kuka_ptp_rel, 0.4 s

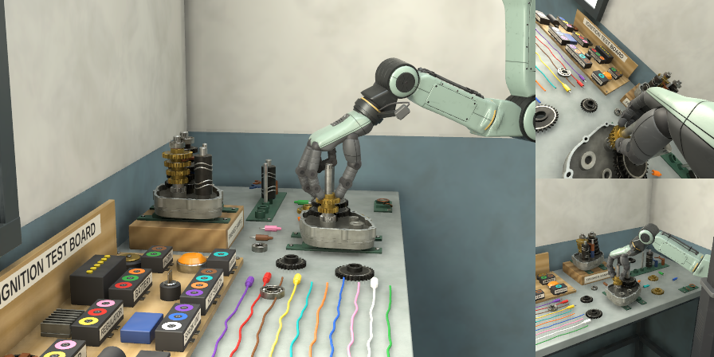R joints -57 -12 124 -10 -73 14, 324 344 119, 4 4 -100, 74 67 6, 25, tips 18 36 147, 30 77 149, 8 84 149, -14 51 68. Torso joints 788. Base. Camera -442 1617 457, 57 -79 -21, -81 -58 0

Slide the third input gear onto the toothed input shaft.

PTP_REL {A1 -0.01, A2 -0.07, A3 -0.19, A4 -0.02, A5 0.26, A6 0.05}
GRIP(20.2)
SET_thumb({thumb_x -4.0, thumb_y -40.4, thumb_z 17.9})
SET_index({index_x 2.6, index_y 22.9, index_z 6.9})
SET_middle({middle_x 1.2, middle_y 20.7, middle_z 8.2})
SET_ring({ring_x 0.0, ring_y -2.2, ring_z 7.5})
